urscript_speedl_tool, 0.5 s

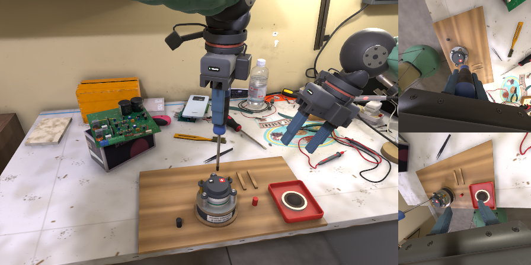R 218 338 465, -42 91 -7, 89 42 15, 60. L 42 252 442, 0 100 0, 33 0 94, 29. Camera 1261, 0 56 83, 100 -1 0

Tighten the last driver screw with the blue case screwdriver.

speedl(in_tool([0.000, 0.000, 0.000, 0.00, 0.00, 0.00]), a=5) # right
rq_move(116) # right
speedl(in_tool([0.014, 0.009, 0.016, -0.01, 0.00, -0.78]), a=5) # left
rq_move(255) # left
